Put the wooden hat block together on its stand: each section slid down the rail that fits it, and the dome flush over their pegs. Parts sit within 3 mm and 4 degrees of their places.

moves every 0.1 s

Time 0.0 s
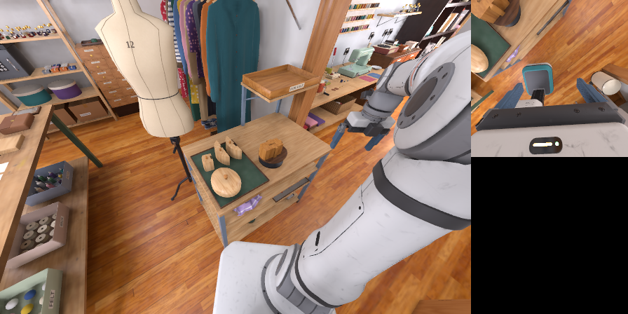C547 R605594355500600500600500492110e555513280

R500500500500500500493
R494502502500497500500
R484506506500494500487
R469512511500488500500
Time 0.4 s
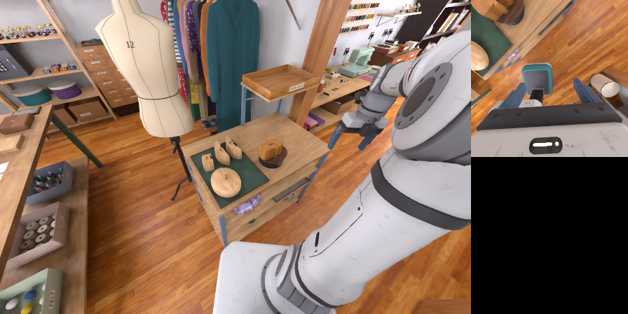C547 R600596357500600500600500498097e555513280

R456517515500483500492
R447521519500479500500
R441523521500477500494
R439524521500475501500
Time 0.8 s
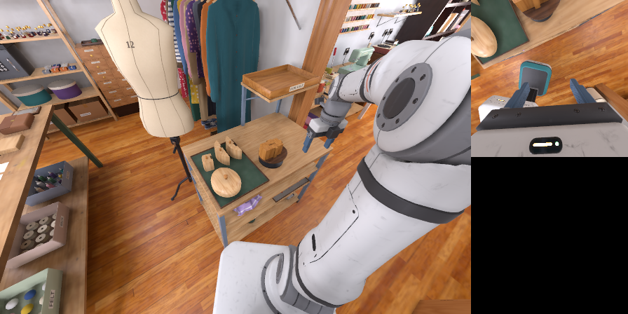C547 R578605365501600499596500529083e551513281

R438525521501475501493
R438525522501475501500
R437525522500475501493
R437525523500475501500
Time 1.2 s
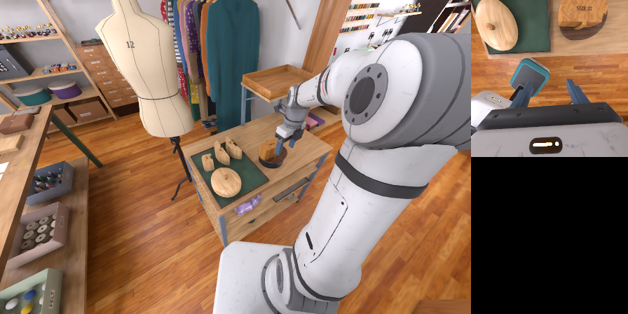C547 R551616373500600499579500562069e547515289

R438525523501475501493
R438525522501475501500
R437524522500475501494
R437524523500475501500
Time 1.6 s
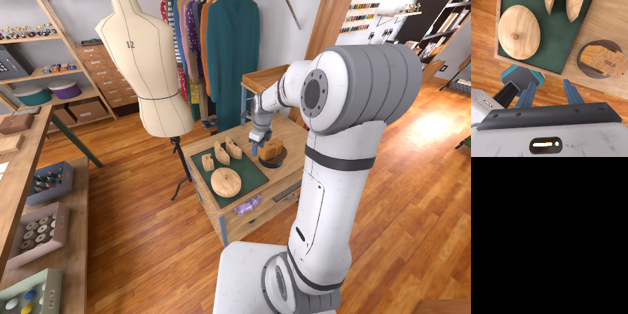C547 R528625381500600500555500583056e539519301

R438525523501475501493
R438525522501475501500
R437525522500475501493
R437525523500475500500
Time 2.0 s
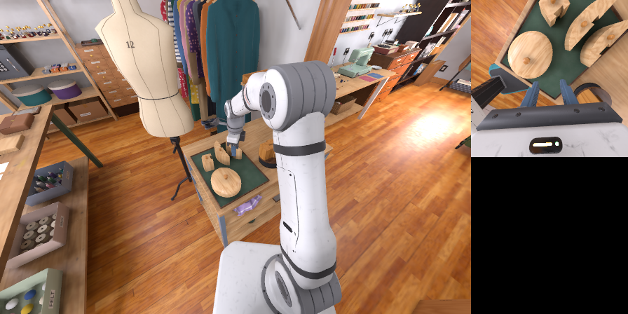C547 R499636391500600499517501598042e527527315

R438525523501475500494
R438525522501475501500
R439525522500476501500
R445523521500478501500
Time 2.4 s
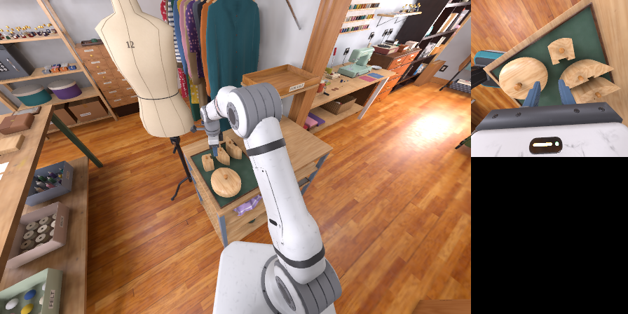C547 R473647399500600499482501598036e512541326

R453520518500481501500
R466517512501486501500
R479516508501492501500
R490511505500496501500
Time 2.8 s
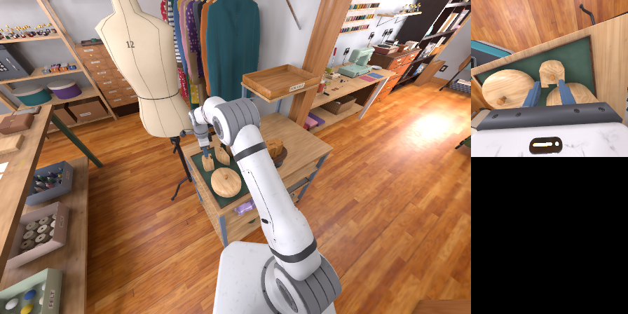C547 R460654404500600500465500594036e503552332

hold
R499500501
hold
hold
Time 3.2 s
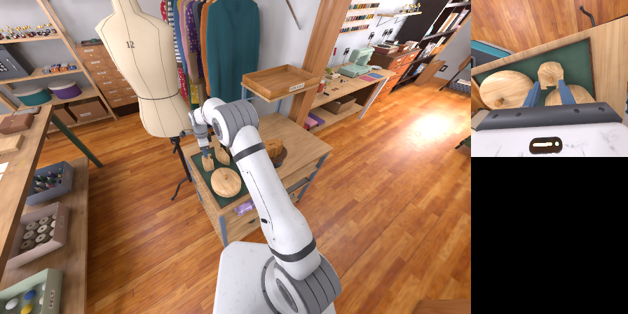C547 R460655404499600499464500593036e502553333

R501504500
R501510501
R501515502
R500518503500501499492
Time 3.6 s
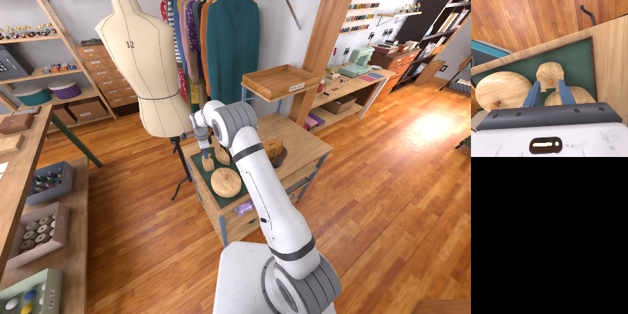C547 R460659405499600499465500593036e502555334

R501517502
R500514501
R501509501
R500504501
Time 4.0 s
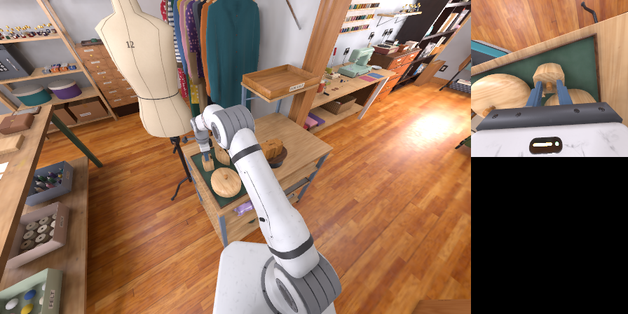C547 R460664405500600499465501594028e501559336

hold
R500499500501500500472
hold
hold
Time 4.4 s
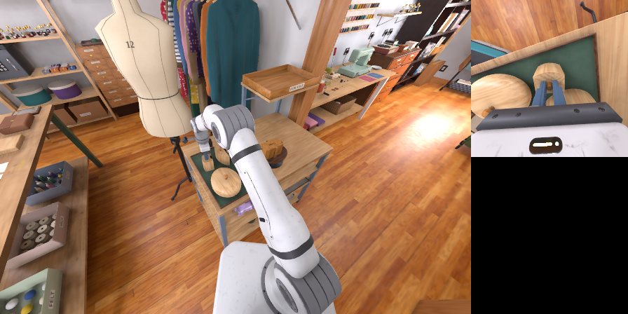C547 R460664405500600500465500594012e501558336

hold
hold
hold
R500490500
R500479500
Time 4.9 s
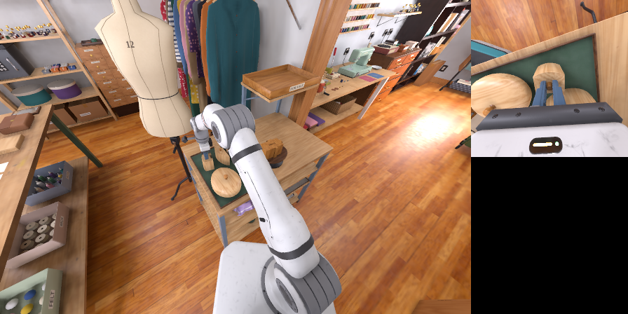C547 R460662405500600500465500594012e501558335

R503465499500502500500
R510457497500507500500
R524454496500516500500
R539458493500526500500
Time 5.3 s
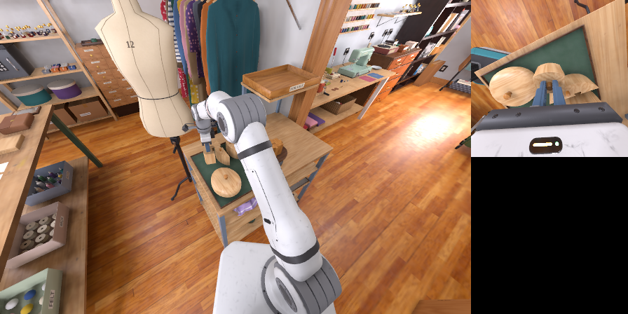C547 R465647404500600500476500597012e506549331

R550467491500533500500
R556475490500538500500
R559479489500540500500
R559480489500540500500
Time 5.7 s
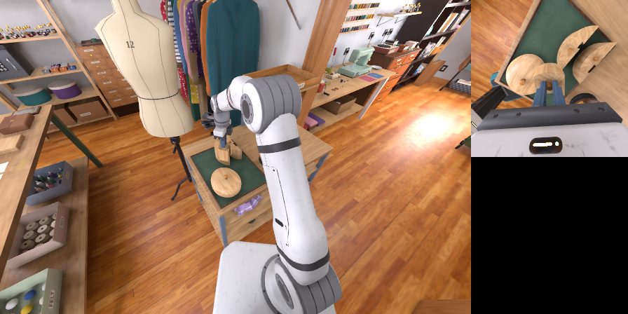C547 R487635401500600501528499596012e519535323

R559481489499540500500
R559481490499541500500
R559481492500541499500
R559482494500540499500
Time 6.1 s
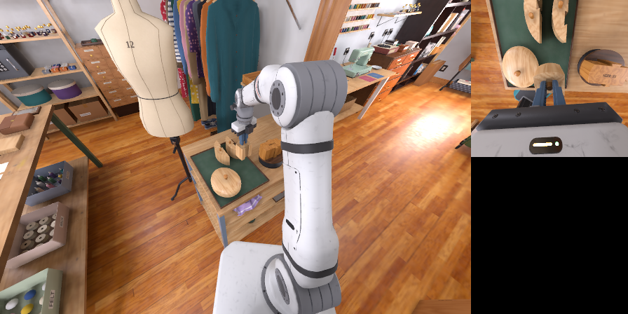C547 R515627397500600501581499558012e532527316

R557484499500540500500
R555487506499540500500
R553489514499540500500
R552491521500540499500
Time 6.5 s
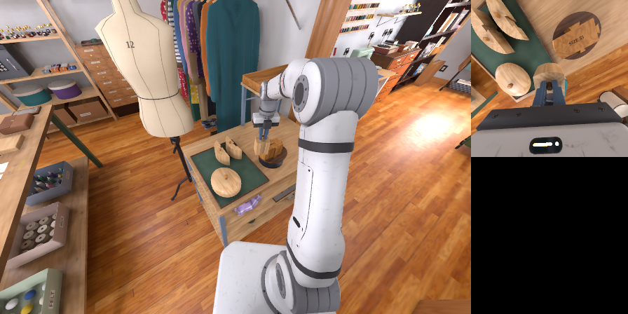C547 R538621401500600500600500504012e541526315

R551493528500540499500
R549495534500540500500
R547498540500540500500
R546499543500539499500
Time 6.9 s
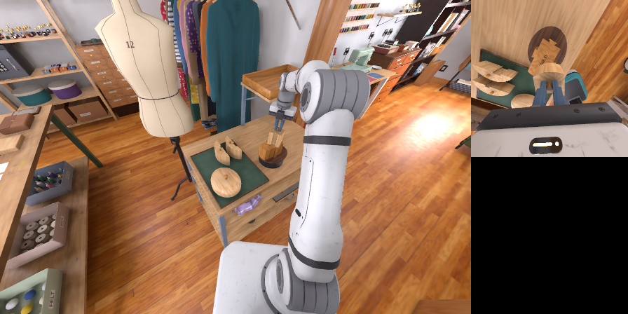C547 R558620416500600499585500448012e549533325

R542500542501536499500
R538501538501533500500
R530505531501527500500
R523511523500520500500
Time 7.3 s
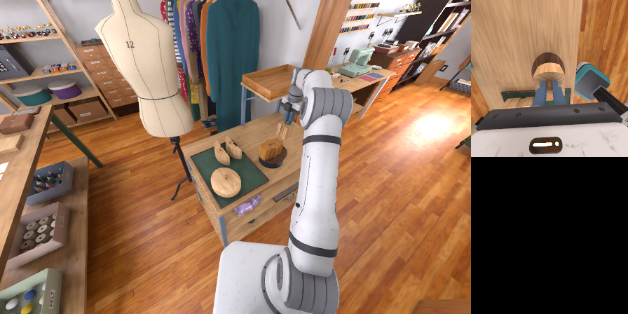C547 R573621431500600499554500416012e556548339

R512514513500511499500
R504514504
R499508500
R499503499
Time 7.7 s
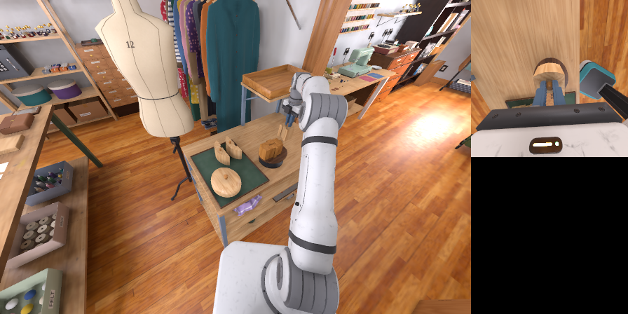C547 R575626433500600499549499413012e558553343

hold
hold
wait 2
R500498500
hold
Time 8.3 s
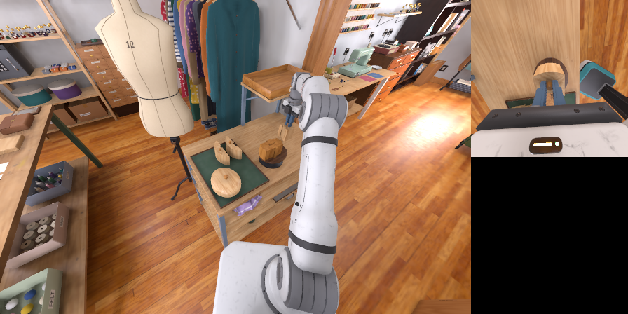C547 R575626433500600499549499413012e558553343

hold
hold
R500501499
R501503499500501500500
R501504499
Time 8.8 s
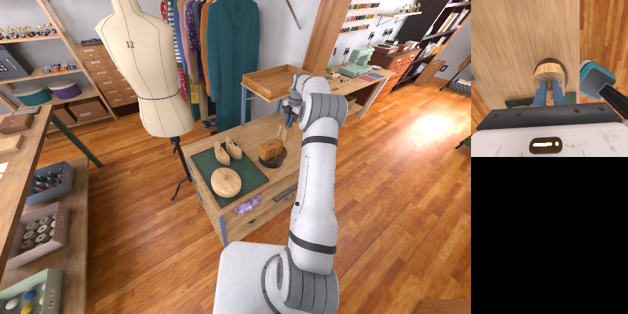C547 R575627433500600499548499413012e558553343

R501505499
R501505498500501500500
R501505499
R500505499
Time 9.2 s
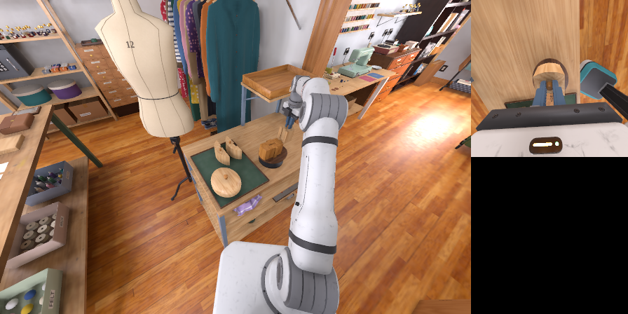C547 R575629433500600499548499412012e559553343

R500505500
R500505500
R500505500
R500504499
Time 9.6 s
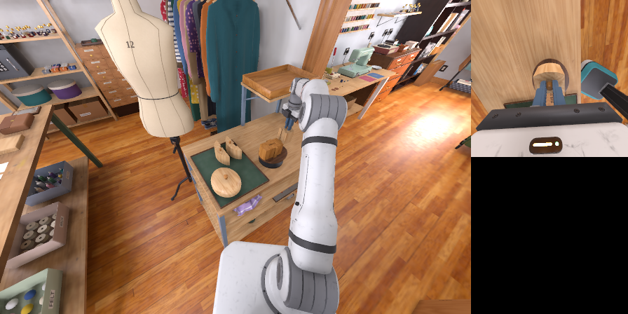C547 R575632433500600499548499412012e559553344

R500502499
hold
hold
R500509500
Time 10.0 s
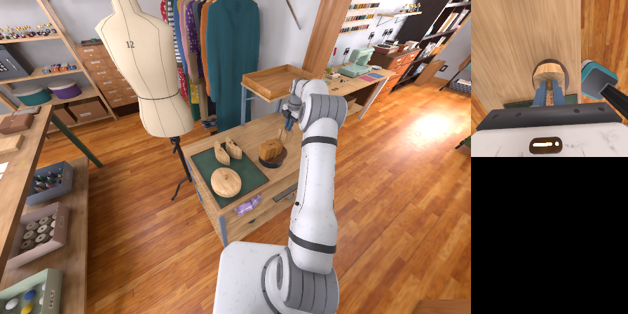C547 R575633433500600499548499412012e559553344

R500519500
R500526499
R499527499
R499525499
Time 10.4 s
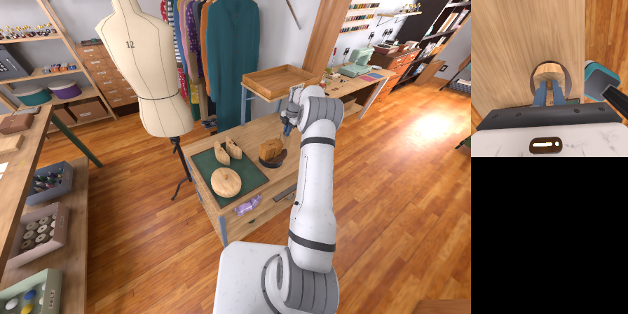C547 R575644432500600499548499412012e559556345

R500523500
R500517500
R500511500
R500504499
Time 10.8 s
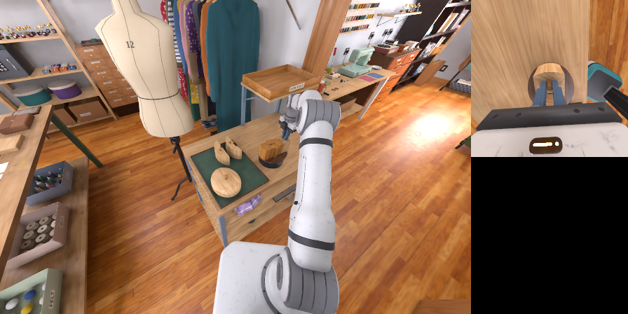C547 R575650433500600499548499412012e559559347

hold
R500501500
R500500500500500500500
hold
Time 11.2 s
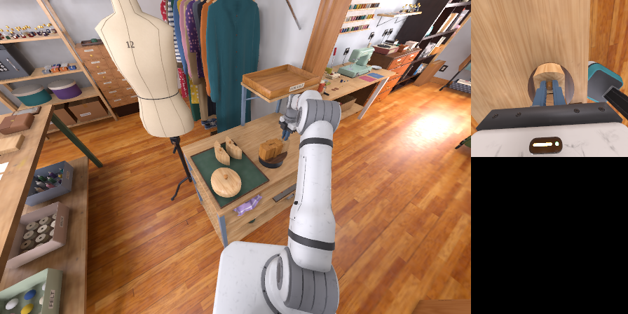C547 R575650433500600500548499412012e559559347

hold
R500501500500500500514
hold
hold
hold
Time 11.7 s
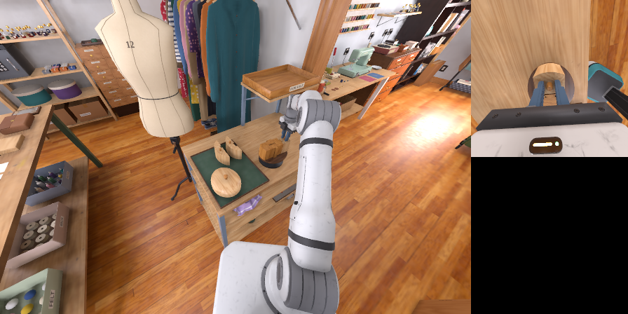C547 R575651432500600500548500412025e559559347

hold
hold
R500498500500500500510
R500489500
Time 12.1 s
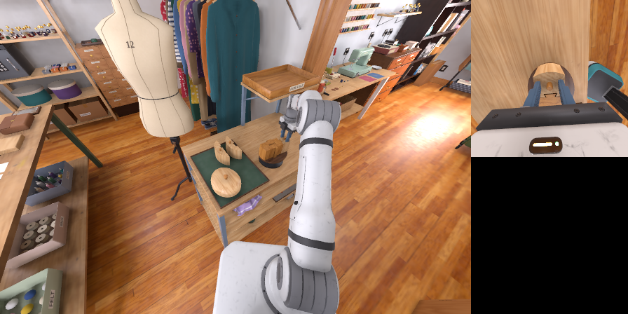C547 R575650432500600499548499412036e559559347

R497478498500498500500
R488469491500493500500
R475467483500486500500
R460477475500477500500
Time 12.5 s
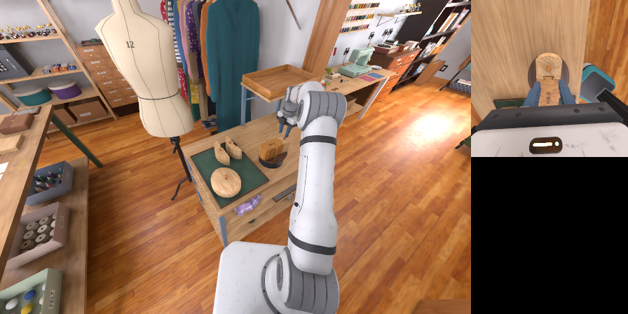C547 R568638428500600500560500420036e556551342

R449491470500469500500
R441502473500465500500
R437506480500464500500
R435511489499464500500
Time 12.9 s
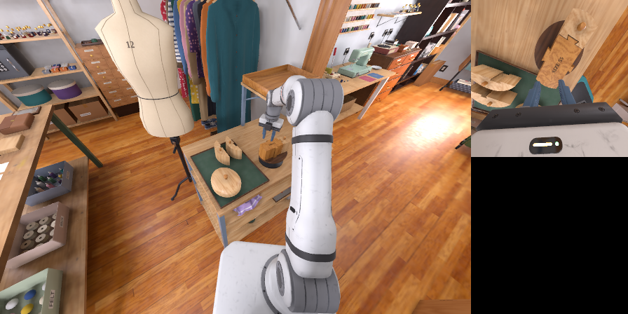C547 R543639418501600501591500459036e545540333

R435513495499464500500
R435515501499464501500
R436516504500464501500
R436516506500464501500
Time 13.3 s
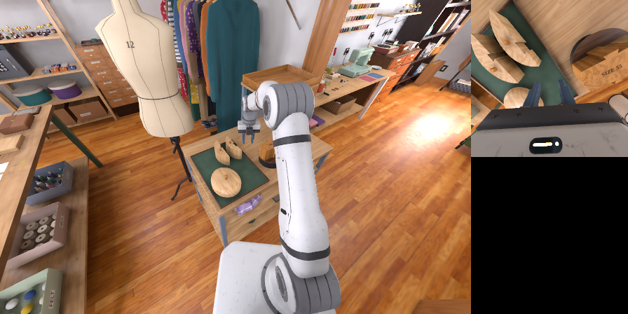C547 R516645418500600500599500511036e532543335

R436517507500465501500
R437516507500466500500
R440516507500467500500
R447514506500471501500
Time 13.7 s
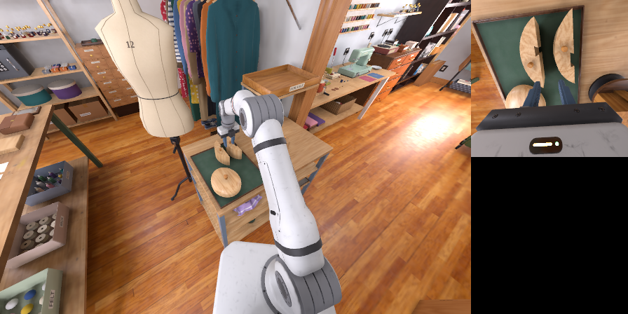C547 R490652420500600500582500557036e519553340

R458514505500477501500
R472513503500484501500
R483511502500491500500
R493506501500496500500
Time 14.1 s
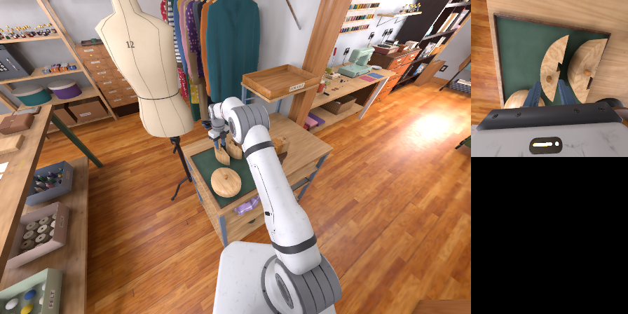C547 R479657421500600499569500573036e511560343

R498502500
hold
hold
R500507500
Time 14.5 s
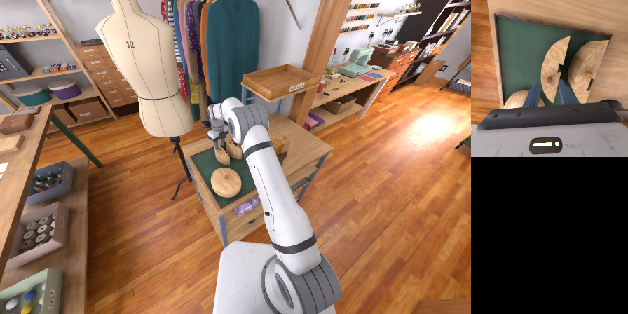C547 R479657421500600499568500573036e511561343

R500514500501500501492
R500517500
R501514500500500500500
R501509499
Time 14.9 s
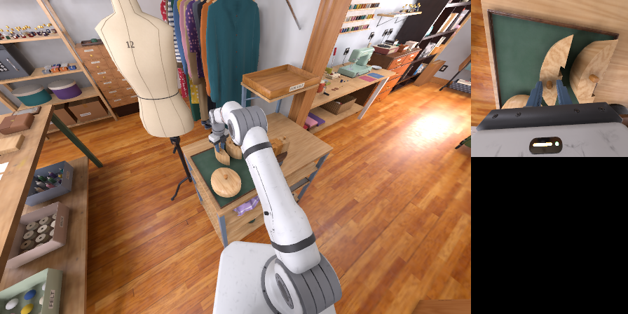C547 R479664421500600500568500573028e511563344

R500503500
hold
R500499500500500500472
R500500500
hold
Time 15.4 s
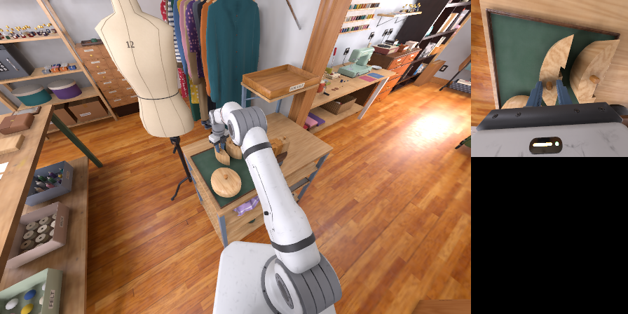C547 R479664422500600500568500573027e511564344

hold
hold
hold
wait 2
R500491499
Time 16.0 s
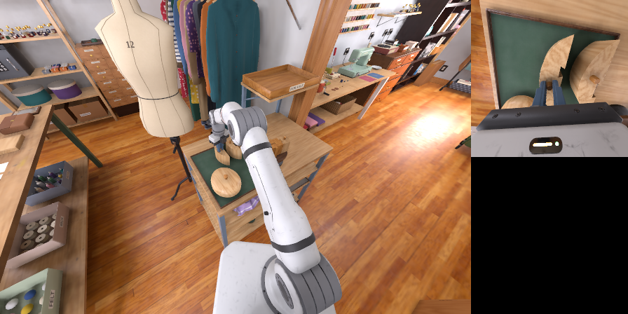C547 R479664422500600500568500573012e511564344

R500480499
R503466500501499500500
R508458499500497500500
R519453498500491500500
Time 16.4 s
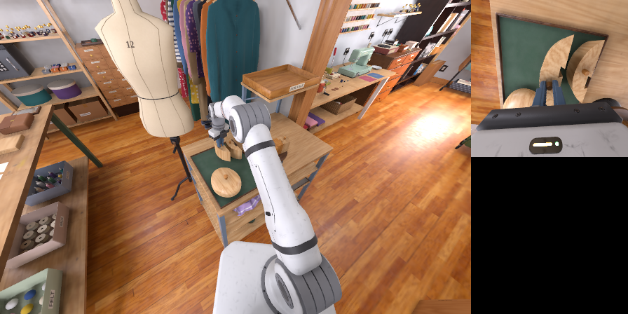C547 R481652421500600500567500574012e513558341

R531453496500485500500
R544457495500479500500
R553463494500475500500
R558469494500473500500
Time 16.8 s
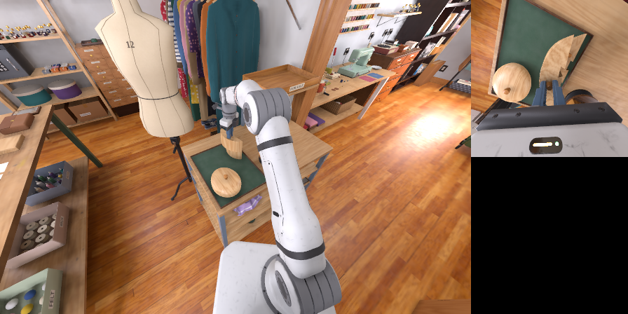C547 R494637420499600500548500588012e523546335

R560472494501472500500
R561475494501471500500
R563478493500470499500
R564483493500469499500
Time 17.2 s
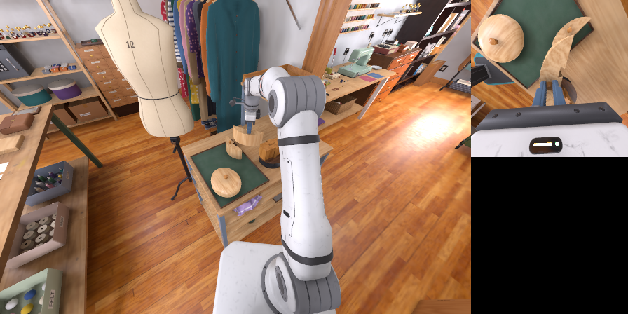C547 R523625417499600500502500600012e535537329

R565488493500469500500
R565493493500469500500
R564496493500469499500
R559498494500471499500
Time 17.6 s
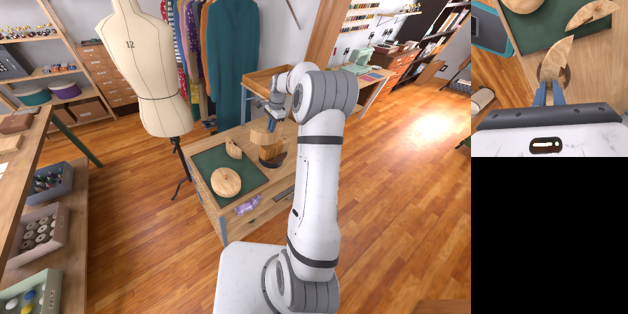C547 R547621415499600500463500593012e547534326

R552500494500474500500
R542506496500479500500
R531511497501485500500
R516514498500492500500
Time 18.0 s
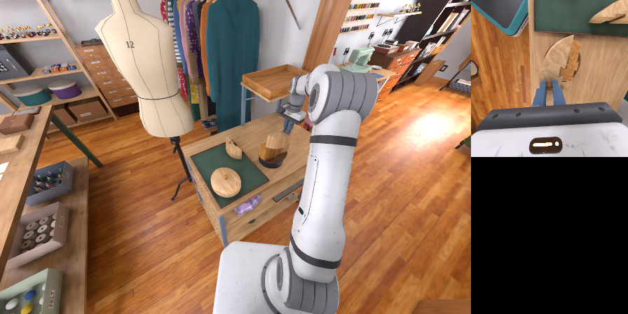C547 R569624413499600500432500574012e555535327

R505513499
R500508500
hold
hold
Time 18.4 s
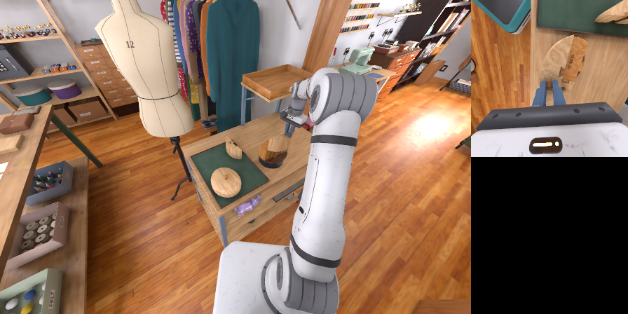C547 R570628413499600499431500572012e556536328

hold
hold
R499502499501500500500
R499504499
R499505499501500499500
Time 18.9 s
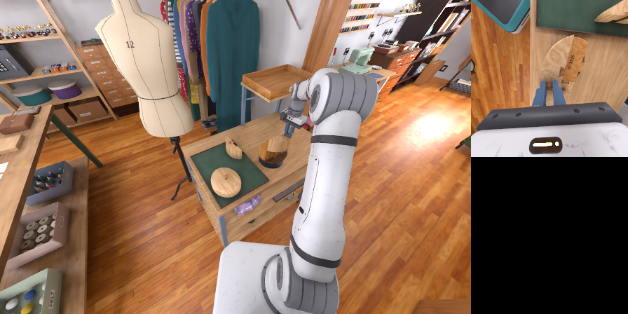C547 R570629413499600501431499572012e555536328

R500504500
R500504500
R500505500
R500506500
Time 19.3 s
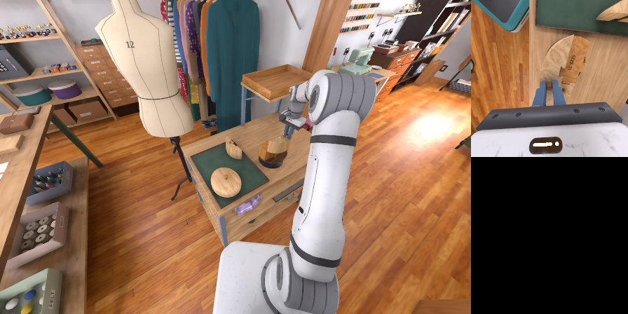C547 R570631413500600501431500572012e555536328

R500505500
hold
hold
R500500500
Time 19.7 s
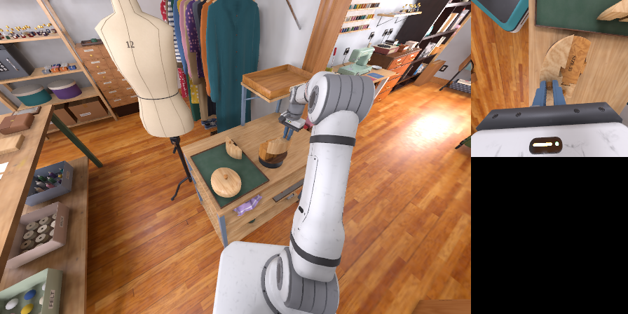C547 R570633413500600501431499572012e555537329

R500508500
R500517500
R500524500
R500527500
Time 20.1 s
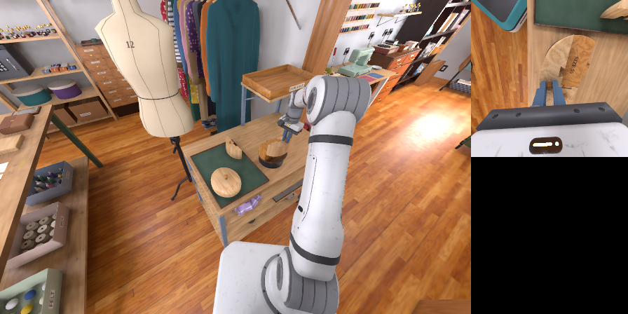C547 R570639414500600501431499572012e556539331

R500526500
R500523500
R500516500
R500510500
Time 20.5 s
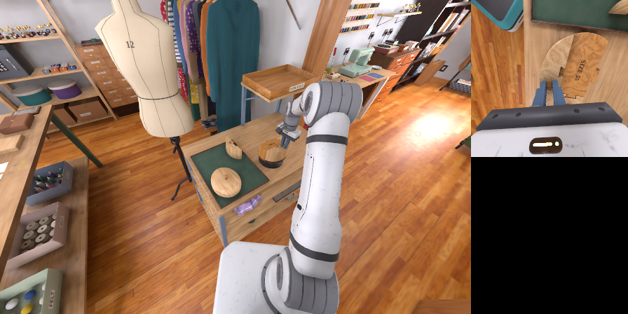C547 R570649414500600501431500572012e556542334

R500505500
hold
hold
R500499500
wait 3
R500500500500500500513
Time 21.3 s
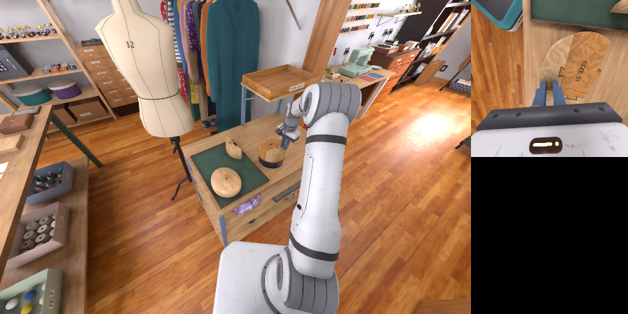C547 R570650414500600501431500572012e556543335

hold
hold
hold
R500496499500500500511
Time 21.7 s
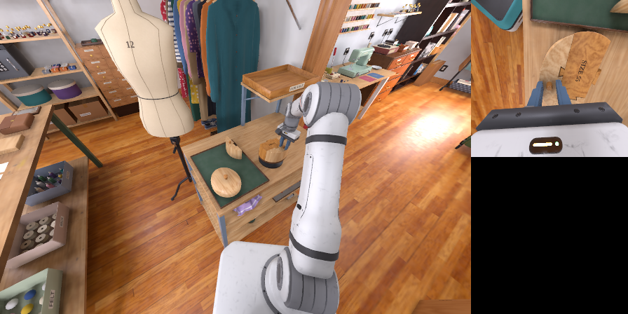C547 R570650414500600501431500572025e556543335

R499486499
R492475497500500501500
R477468494499501501500
R460470491498502502500
